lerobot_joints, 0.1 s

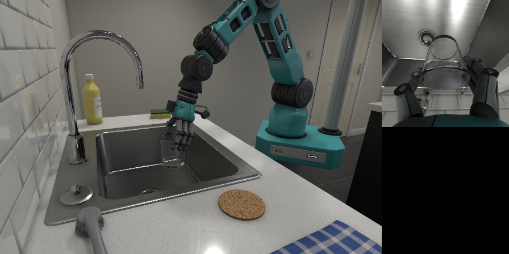R joints 37 31 111 0 19 -90, 439 -313 964, 27 -20 -94, 60 80 0, 72, tips 0 -45 122, 19 38 123, 0 42 123, -19 38 123. Camera 1014 -18 1226, -88 -36 -32, -39 92 2
{"j1.pos": 36.8, "j2.pos": 30.6, "j3.pos": 111.0, "j4.pos": -0.1, "j5.pos": 18.6, "j6.pos": -89.9, "grip.pos": 68, "thumb_x.pos": 0.0, "thumb_y.pos": -45.0, "thumb_z.pos": 121.9, "index_x.pos": 19.3, "index_y.pos": 37.9, "index_z.pos": 123.1, "middle_x.pos": 0.0, "middle_y.pos": 42.0, "middle_z.pos": 123.2, "ring_x.pos": -19.3, "ring_y.pos": 38.2, "ring_z.pos": 123.3}

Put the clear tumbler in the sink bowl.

{"j1.pos": 37.2, "j2.pos": 31.2, "j3.pos": 110.7, "j4.pos": -0.1, "j5.pos": 18.4, "j6.pos": -90.1, "grip.pos": 55, "thumb_x.pos": 0.0, "thumb_y.pos": -27.2, "thumb_z.pos": 121.3, "index_x.pos": 19.3, "index_y.pos": 27.8, "index_z.pos": 122.7, "middle_x.pos": 0.0, "middle_y.pos": 30.5, "middle_z.pos": 123.0, "ring_x.pos": -19.3, "ring_y.pos": 27.7, "ring_z.pos": 122.7}
